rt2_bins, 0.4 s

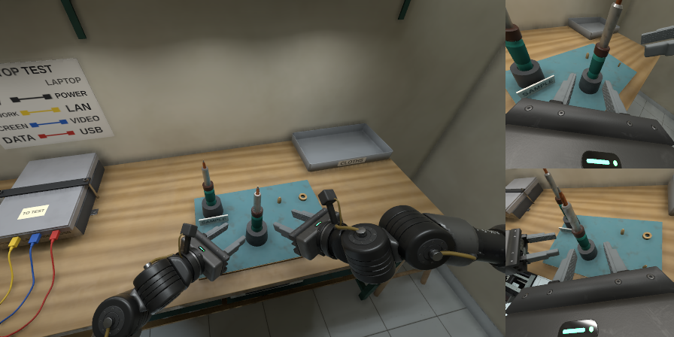R 465 -58 173, 63 56 -54, 67 -75 0, 50. L 453 78 116, 76 -55 -34, -59 -81 0, 50. Camera 132 5 665, 72 5 -70, 6 -100 0

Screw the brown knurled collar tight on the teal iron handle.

1 128 128 128 128 128 128 139 128 128 128 128 128 128 139
